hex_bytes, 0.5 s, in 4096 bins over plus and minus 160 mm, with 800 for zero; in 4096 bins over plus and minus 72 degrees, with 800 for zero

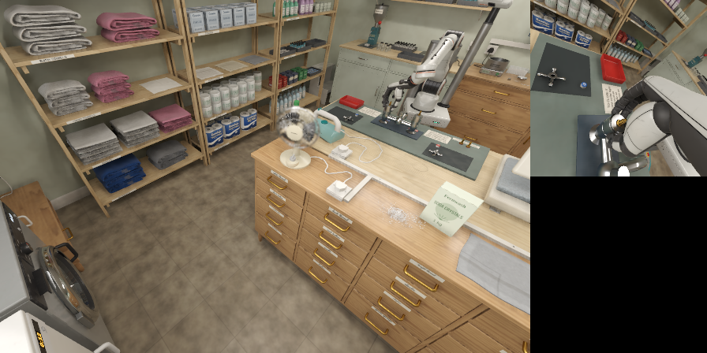R 809 671 1452, 0 100 0, -24 0 97, 39, tips 22 35 177, 33 95 178, 9 96 178, -14 57 90, -30 56 81. Base. Camera 1662, 2 66 75, 100 -2 0

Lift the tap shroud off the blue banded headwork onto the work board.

8017FD6BA800800800D177FE7DE80980980C80180181780380380F7AD7FD8157C1800800800
